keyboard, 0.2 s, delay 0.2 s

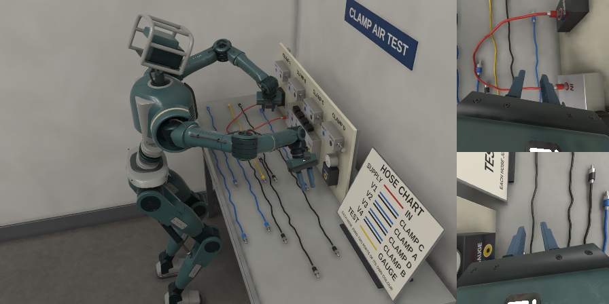R 265 1136 1368, 22 87 -44, -89 0 -45, 32. L 148 1082 1884, 1 86 51, 100 1 -4, 32. Base. Camera 1228, -2 58 82, 100 4 0

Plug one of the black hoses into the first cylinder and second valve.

B 0 -8 0.0
